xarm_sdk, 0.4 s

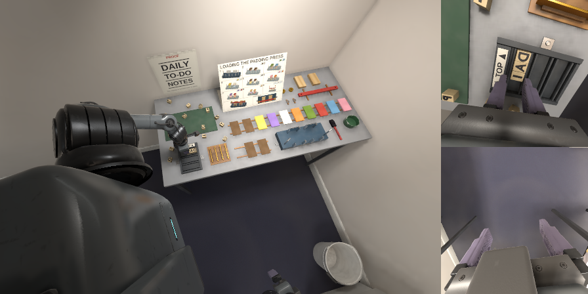R 275 -280 1001, 0 0 -100, 0 -100 0, 94. L 140 450 859, 0 0 -100, -13 -99 0, 32. Base. Head 66 69. Camera 183 51 1784, 15 33 -93, 91 -41 0
right.set_servo_cartesian([274.6, -280.4, 1000.5, -180.0, 0.0, 0.0])
right.set_gripper_position(850)
left.set_servo_cartesian([139.6, 450.0, 859.0, -180.0, 0.1, -7.5])
left.set_gripper_position(287)
base.move(0.0, 0.0, 0.0)
head.move(65.9, 68.7)

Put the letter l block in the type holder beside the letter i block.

right.set_servo_cartesian([274.6, -280.5, 1000.8, -180.0, 0.0, 0.0])
left.set_servo_cartesian([139.0, 501.2, 865.7, -180.1, 3.1, 22.8])
left.set_gripper_position(413)
